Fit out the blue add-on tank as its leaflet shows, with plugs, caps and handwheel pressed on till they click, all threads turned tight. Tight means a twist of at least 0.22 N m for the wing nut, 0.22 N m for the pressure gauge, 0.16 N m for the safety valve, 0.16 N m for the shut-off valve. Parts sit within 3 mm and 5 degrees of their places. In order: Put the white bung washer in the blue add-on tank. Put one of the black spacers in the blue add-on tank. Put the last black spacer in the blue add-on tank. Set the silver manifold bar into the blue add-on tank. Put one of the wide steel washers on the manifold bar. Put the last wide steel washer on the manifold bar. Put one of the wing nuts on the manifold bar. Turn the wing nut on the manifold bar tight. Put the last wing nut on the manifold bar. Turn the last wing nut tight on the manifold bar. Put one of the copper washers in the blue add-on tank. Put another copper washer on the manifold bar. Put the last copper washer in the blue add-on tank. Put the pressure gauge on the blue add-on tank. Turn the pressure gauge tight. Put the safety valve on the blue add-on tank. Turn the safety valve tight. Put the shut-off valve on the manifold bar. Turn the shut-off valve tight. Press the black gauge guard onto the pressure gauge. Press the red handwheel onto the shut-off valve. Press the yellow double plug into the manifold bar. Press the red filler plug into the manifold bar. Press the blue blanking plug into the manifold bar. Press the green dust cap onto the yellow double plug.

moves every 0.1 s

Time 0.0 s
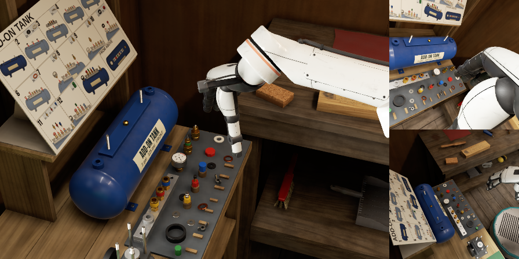C539 R517703503500600499469500595136t521485675i530648677m506649678r482650673l460647646e624649426

R501499500
B501499503
B505496509
B509492519
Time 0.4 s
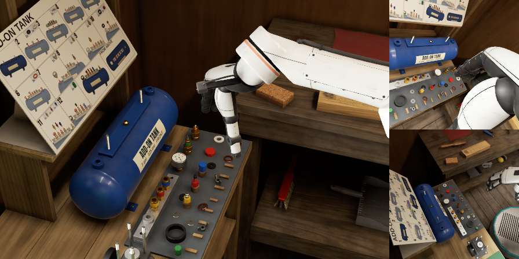C539 R516703502500600500467500595136t521485675i530648677m506649678r482650673l460647646e625649427

B514489528
B518486537
R501500501 B523482546
B526480553
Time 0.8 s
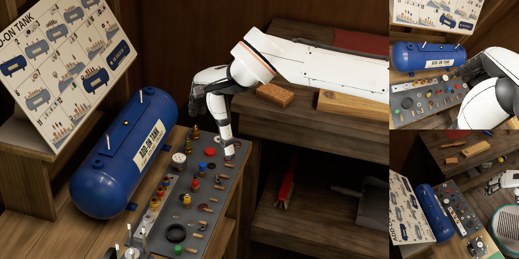C539 R510703499500600500456500590136t521484675i530648677m506649678r482650673l460647646e627649436

B530477561
B533475566
B536473572
B538472576
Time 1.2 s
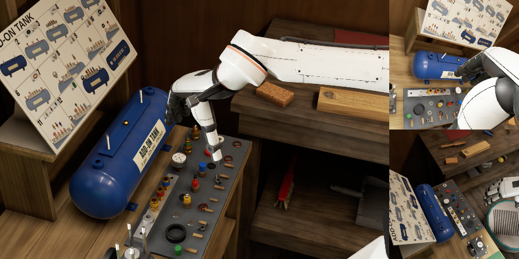C539 R500703492500600499438501579136t521484675i530649677m506649678r482650673l460647646e628649454

B540471579
B539470579
B539471579
B540471580
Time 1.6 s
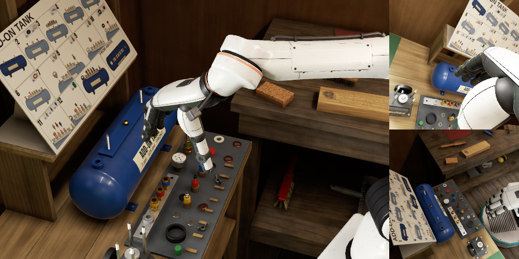C539 R492703482500600500421500561136t521484675i530649677m506649678r482650673l460647646e624649476

B539472577
B538472575
B535474571
B532476566
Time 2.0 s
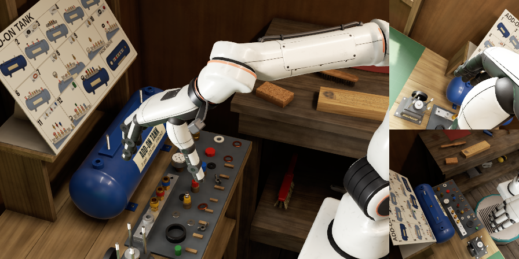C539 R486703471500600500409500542136t521484675i530649677m506649678r482650673l460647646e616649495

B529478558
B526480551
B521483544
B517486536
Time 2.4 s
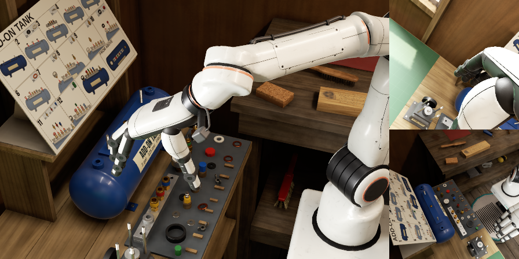C539 R483703463500600500404501528136t521484675i530649677m506649678r482650673l460647646e608649507

B513490526
B509493518
B503496508
hold
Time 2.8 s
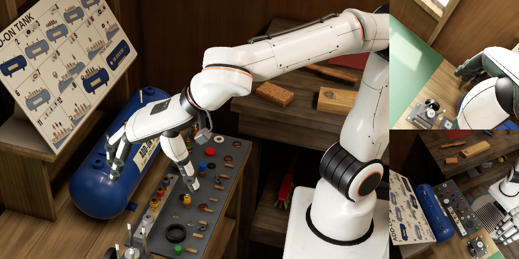C539 R483703461500600499403501524136t521484675i530649677m506649678r482650673l460647646e605649511

hold
hold
hold
Ri499500500m500495500r500499500
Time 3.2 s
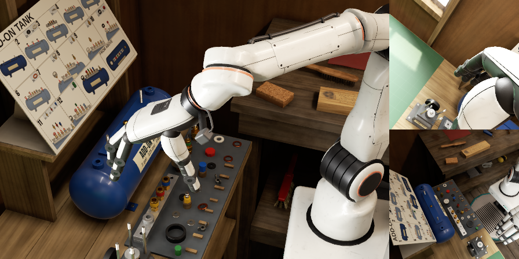C539 R483703461500600499403501524136t521484675i530649677m506649678r482650673l460647646e605649511

Ri496500500m500466495r500478502l501493503
Ri494500500m501429471r500439488l503462509
Ri493500499m502428444r503413448l509419487
Rm503455440r504435425l509418448
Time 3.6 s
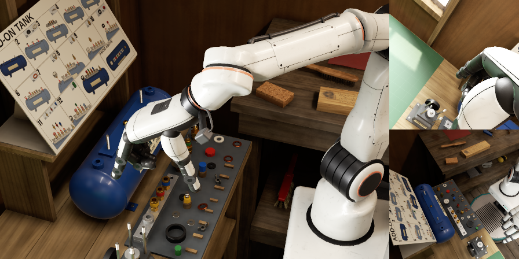C539 R483703461500600499403501524103t521484675i523646677m507571634r484567640l466580646e605649511

Rm502483464r502473443l505453435
Rm501496487r501497476l501490458
Rm500498492l501502483
Rr501500497l501501494
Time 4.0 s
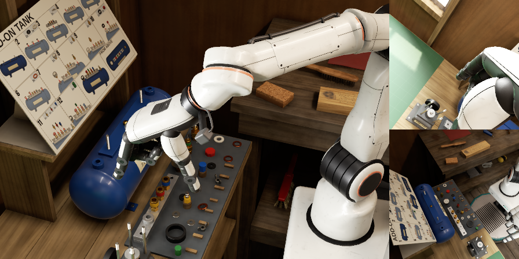C539 R483703461500600499403500524097t521484675i522643678m509563608r486556599l470554588e605649511

R494497503r500500497l500501496
R484495510r500500497l500501498
R477496523500501500500r500500497
R474498537500502500500
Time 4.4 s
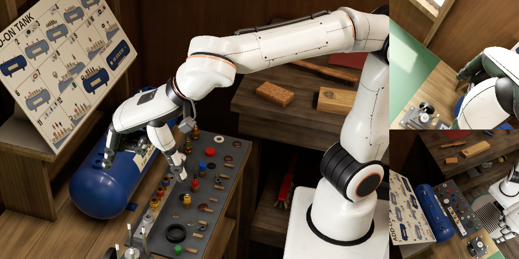C539 R475701469501600499403501524097t521484675i522643678m508562606r486556595l469556585e602649509

R478501548r500501498
R483506554500502501500t500502500i499500500
R491510556t500507501i500495500
R495512558501503501500t500512501i500490500
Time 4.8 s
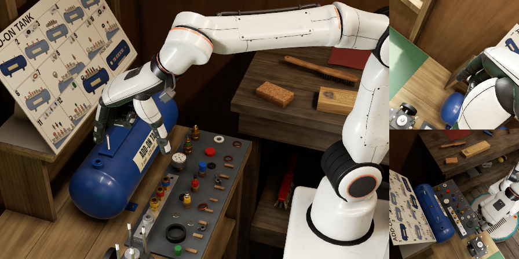C539 R468704493501600498404502526090t522489676i521639679m508562606r486557594l469556585e602649507

R499514556t500515501i500489500
R502516557502503501500t500513501i500489500
R505518557502503501500t500512500i500489500
R507519556501503501500t500512500i500489500
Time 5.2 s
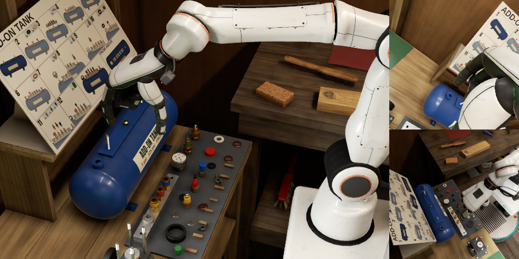C539 R468711519501600499405501530065t522506677i521624678m508562606r486557594l469556585e604649505

R508520555501504501500t500510500i500490500
R509521555t500510500i500489497
R510522553502503500500t500509498i500489491
R512524553502504500500t500509494i501488483
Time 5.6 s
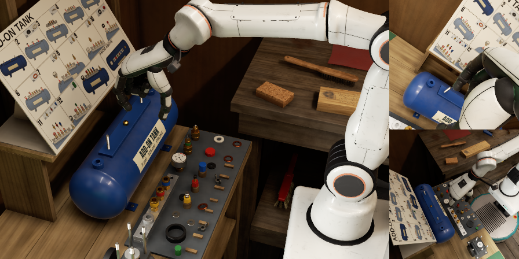C539 R472721543500600499406501534044t522520676i522608672m508562606r486557594l469556585e603649504

R513524551502504500500t500509487i502489482
R514525551501503500500t501509484i501497491
R515526551501503500500t500503491i501497495
R516526549502504500500t501505490
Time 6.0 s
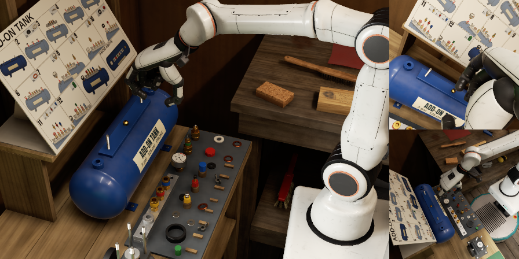C539 R477732567500600498408501539031t523529661i523600657m508562606r486557594l469556585e598649505

R518527548502504500500t500504498i500497499m500500499r500500499l501500499
R519529548t500500499i500499500m500499500r500501500l501500500
R519530547501503500500t500501500r500501500
R520532546501504500500t500506497i501493497m500500498r500500498l500500498
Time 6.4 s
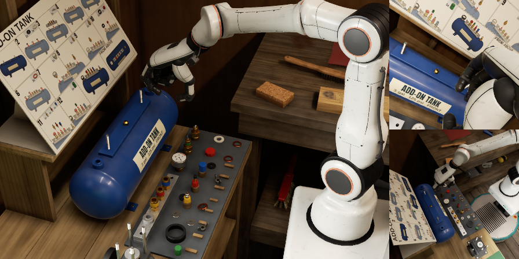C539 R485745589500600498410501543027t523532658i524599657m508561605r486557594l470556585e591649511

R522533544502503500500t501503497i500501500m500501500r500499500l500499500
R523534542502503500500i500502500m500500501r500500501l500500501
R523535539501503500500l500500501
R524537537501503500500
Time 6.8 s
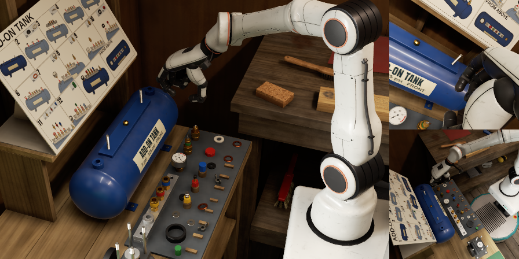C539 R495761608500600499412501547025t524534655i524599656m508561606r486557594l470556585e584651521

R527540535
R528541531502502500500
R529543526501503500500
R530545522
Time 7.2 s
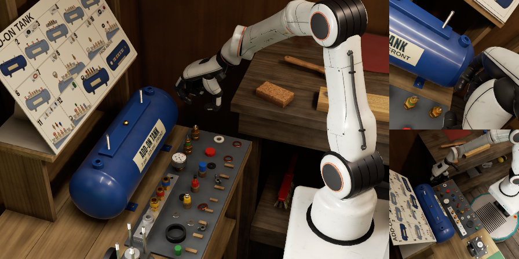C539 R507779622500600499413501550025t524534655i524599656m508561606r486557594l470556585e580655534

R528542515501502500500
R526538508
R520530502502501500500
R515523500
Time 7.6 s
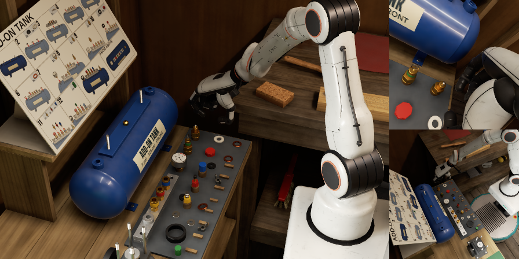C539 R517795626500600500414500551025t524534655i524599656m508561606r486557594l470556585e579659544

R511515498501501500500
R509511497
R507510497
R506509498
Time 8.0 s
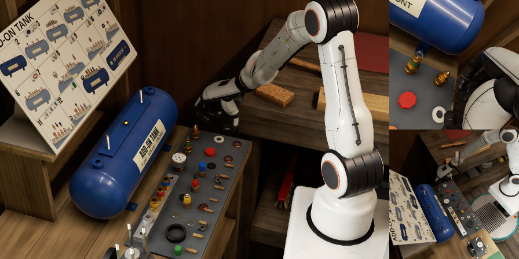C539 R521800625500600500414500552025t524534655i524599656m508561606r486557594l470556585e580660546

R505506498
hold
hold
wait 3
R500498498
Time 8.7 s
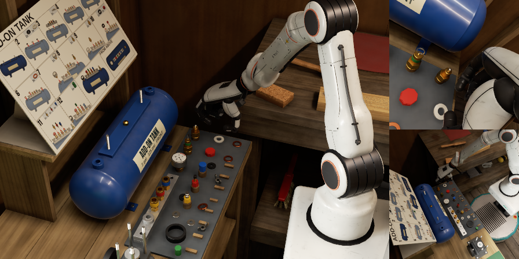C539 R522801625500600500414500552025t524534655i524599656m508561606r486557594l470556585e580661547

hold
hold
hold
R502508498
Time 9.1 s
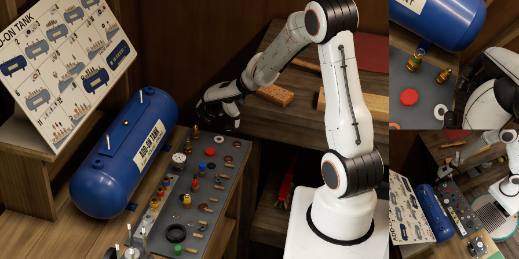C539 R522801625500600500414500552025t524534655i524599656m508561606r486557594l470556585e580660547

R503516498
R503520498
R503519498
R503517498
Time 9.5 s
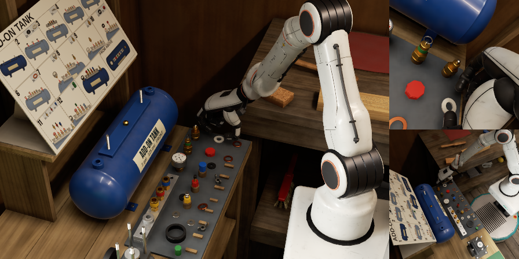C539 R523810624500600500414500552025t524534655i524599656m508561606r486557594l470556585e578664552

R502512499
R501510499
R500509499
R500506499
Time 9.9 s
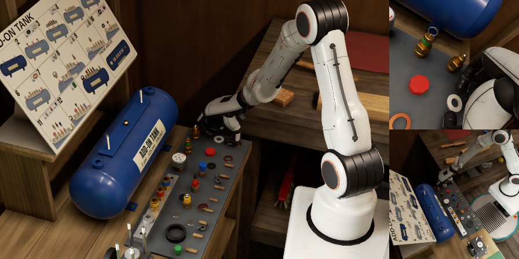C539 R523815624500600500414500552025t524534655i524599656m508561606r486557594l470556585e577666555

hold
hold
R501501499
R500501500t501505500i500498501
Rt501507500i500496501
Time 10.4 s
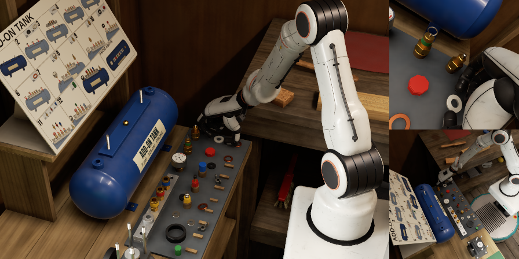C539 R522815625500600500414500552022t524536655i524597656m508561606r486557594l470556585e577666556

Ri500496501
R502501499i500496501
Ri500496501
Ri500495501
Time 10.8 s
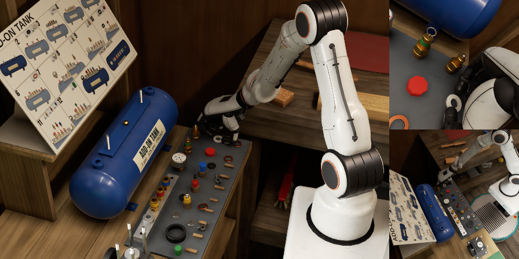C539 R522815625500600500414500552015t525541655i524594656m509561606r486557594l470556585e577667556

Rt500502500
Rt500503500i501495500
Ri501494500
Rt500503500
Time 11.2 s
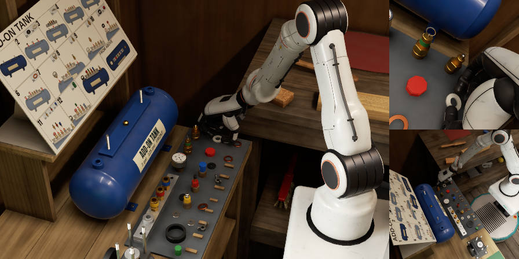C539 R522815625500600500415500552012t525543655i525591657m509561606r486557594l470556585e577667556

Rt500498500i500499500
Rt500500498i500497498m500501498r500500498l501500499
Rt500502498i500496498m500499495r500500496l501500496
Rt500503499i500495499m500500495r500500496
Rm500500495r500500496l501501496
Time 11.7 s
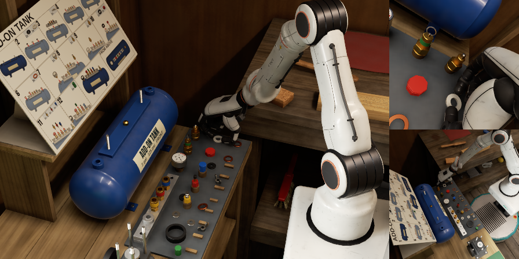C539 R522815625500600500415500552012t525542654i525590656m509561601r486557591l470556581e577667556

Rm500500495r500500496l501501496
Rm500500496r500500496
Rm500500496r500501496l500501497
Rm500501496r499501496l500501497
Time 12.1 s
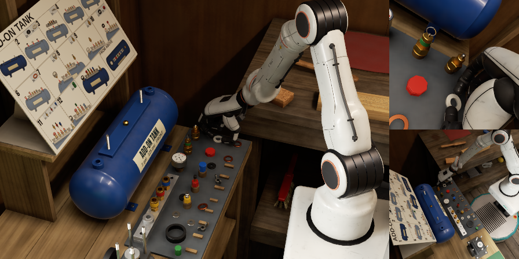C539 R522815625500600500414500552012t525542655i525590656m509561596r487557586l470557577e577667556

hold
Rm500501497r499501497l500501498
hold
hold
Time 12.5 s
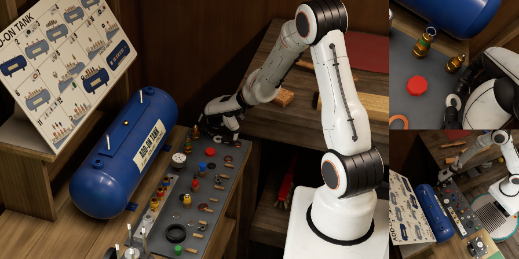C539 R522815625500600500414500552013t525542655i525590656m509563591r486558582l469559574e577667556

R502497498m500501500r500502499
R502492498
R500487498
R500483498i501497499m500500501
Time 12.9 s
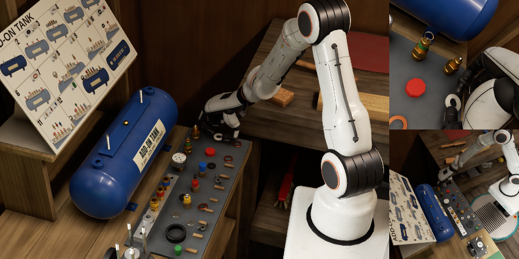C539 R523811625500600500414500552013t525542655i525590657m509564592r486560582l469559574e577665554

R499478498t500503499i501498499m500499502r500500502l501499502
R498472498m500499503r500499503
R493462496i500498499m500499503r500499503l501499503
R488453493500501500500
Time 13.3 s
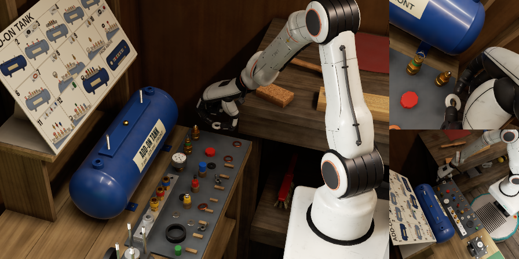C539 R520797624500600501415500552013t525542655i525590657m509562595r486559585l470557577e580659545

R484453490500503500500
R480457489499506500500
R479466489499508500500t500503499i501496499
R479472489500508500500t500504498i501496498m500500499r500500499l500500499
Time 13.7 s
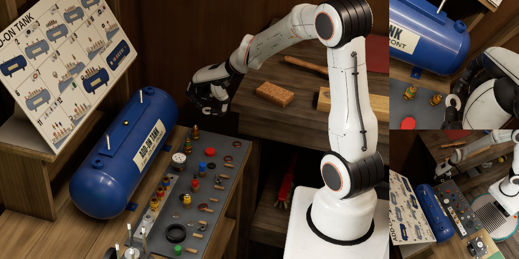C539 R511780619500600500420500560012t525542655i525590657m509562595r486559585l470557577e582654532

R480478488500508500500m500501498r500501498l500501498
R480480489500508500500m500501497r500501497
R481483489500508500500l500501498
R482485489499508500500
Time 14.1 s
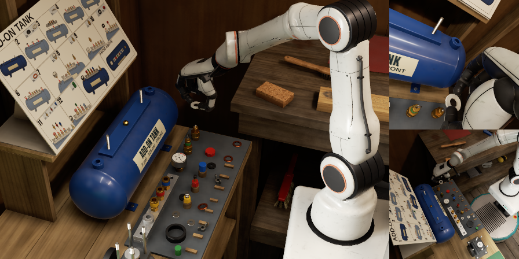C539 R503772615500600500428500569013t525542655i525590657m509563593r486560582l469558575e583652525

R482487489500508500500
R481488489500508500500
R480488489500508500500
R478488488500509500500
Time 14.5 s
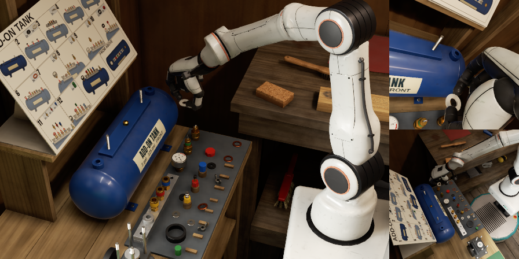C539 R494767611500600500437500578013t525542655i525590657m509563592r486560582l469559574e581651522

R475489486500511500500
R471489484500512500500
R464488481501514500500
R457488477501517500500
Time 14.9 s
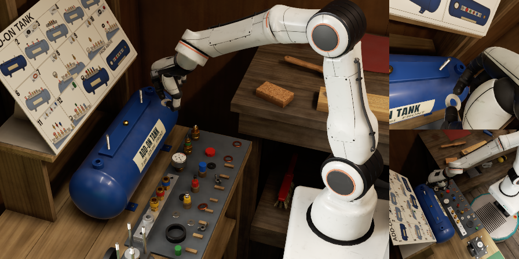C539 R479762603500600500454500589013t525542655i525590657m509563592r486560582l469559574e577652521

R451491474500518500500
R448494473500517500500
R455499476501513500500
R462502479500509500500
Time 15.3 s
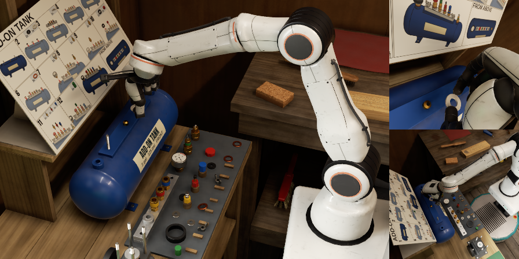C539 R458760593500600501477500597013t525542655i525590657m509563592r486560582l469559574e562657522

R474506486500506500500
R484507491500503500500
R493505494
R498501497500500501500
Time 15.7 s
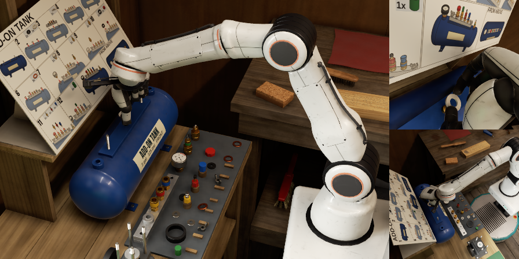C539 R452762590501600500481500598013t525542655i525590657m509563592r486560582l469559574e554661523

Rt500504499
Rt500503500i500497499m500500501r499500501l501499501
Rm500499502r500500502l501499502
Rm500499503
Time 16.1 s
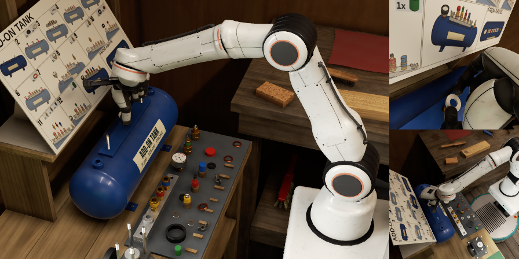C539 R452763590500600500481500598013t525542655i525590657m509562594r486559584l469558576e554661522

Rr500499502l501500502
R502499498
hold
hold
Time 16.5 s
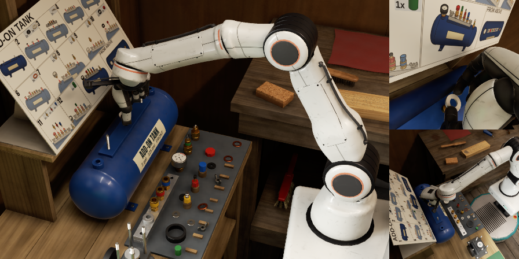C539 R452762589500600500481500598012t525542655i525590657m509562595r486559585l470558577e554661522

hold
R501502497
R502504495
R502504495
R501502497
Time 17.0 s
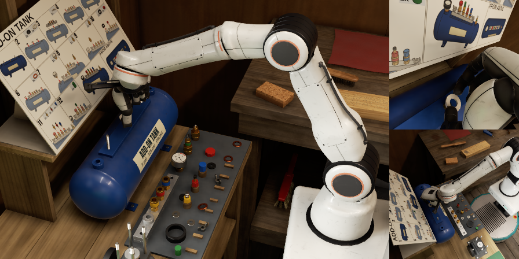C539 R452764588500600500481500598012t525542655i525590657m509562595r486559585l470558577e554661522

R501503498
R501506498
R501507499
R501506499
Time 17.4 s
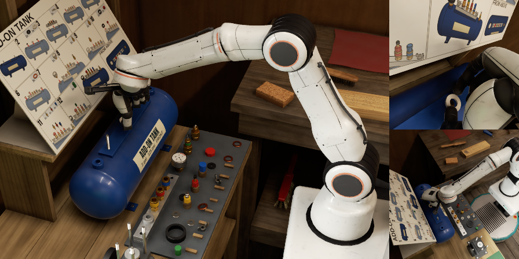C539 R452767588500600500481500598012t525542655i525590657m509562595r486559585l470558577e553661522

R501505499
R501505499
R501505499
R501506498
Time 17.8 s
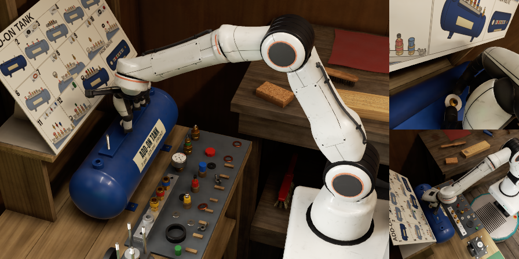C539 R452769588500600500481500598012t525543655i525590657m509562595r486559585l470558577e553662523

hold
hold
hold
R501501499
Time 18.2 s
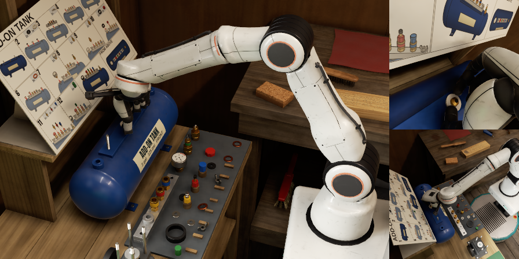C539 R452770588500600500481500598011t525543655i525590657m509562595r486559585l470558577e552662523

R501502499
Ri501497499m500500501
Ri501496499
Rt500503499m500500499r500501499l500500499
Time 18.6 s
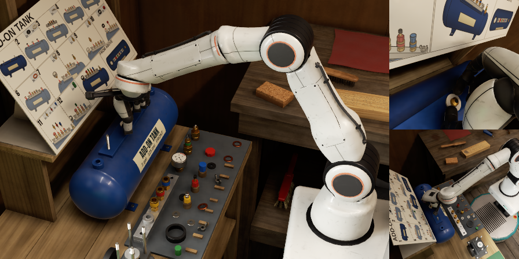C539 R452770588500600500481500598012t525543655i525589656m509562595r486559585l469558577e552662523

Rm500501498r500501498l500500498
Ri500497499
Rt500501500i500499500m500500501r500499500l501500500
R501501498t500499500i500501500r500499502l500500502
Rt500498500
Rt500497500i500502500l500500501
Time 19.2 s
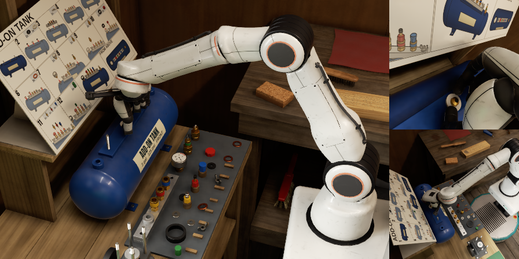C539 R452770588500600500481500598013t525542655i525590656m509562596r486558585l469558577e552662523

Rt500497500i500503500
Rt499494501i499507500m500500502r500500501l501500501
Rt499494501i499507501m500499505r500500503l501499503
Rt499494501i498506501m500499507r500501504l501498504
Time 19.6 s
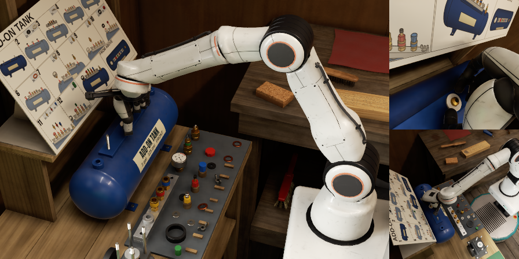C539 R452770588500600500481500598020t524537655i524596656m509562599r486558588l470557579e552662523

R501500499t500495501i499504501m500500506r500500503l501498504
R501499499t500496500m500500504r500500503l501499503
R503491499500501500500r499500503l500500503
R508485500500503500500t500500499m500500502r499500503
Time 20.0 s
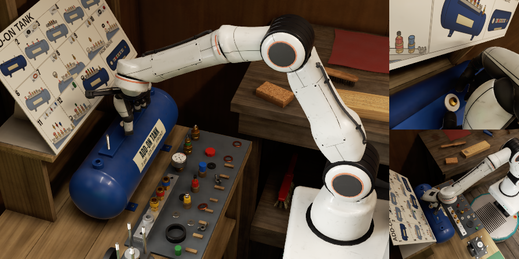C539 R453768588500600500482500598026t524533655i523599657m509561605r486559592l470555584e553662522

R525490501500509500500t500503500i500498500r500499502
R543503502500516500500t500504500i500497500
R552513502500522500500i500498499m500500499
R553518502500527500500t500505499i500497499m500500496r500500496l501501497
